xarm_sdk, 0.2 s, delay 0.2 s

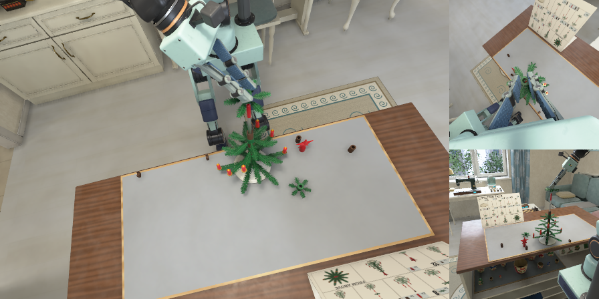R 521 -15 455, 27 50 -82, 87 -48 0, 19. Camera 842 -82 849, -44 -1 -90, 23 97 -13
arm.set_servo_cartesian([521.1, -15.4, 454.6, -179.7, -34.7, 60.8])
arm.set_gripper_position(119)

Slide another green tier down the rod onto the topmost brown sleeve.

arm.set_servo_cartesian([521.4, -13.6, 423.5, -179.6, -34.8, 61.1])
arm.set_gripper_position(0)
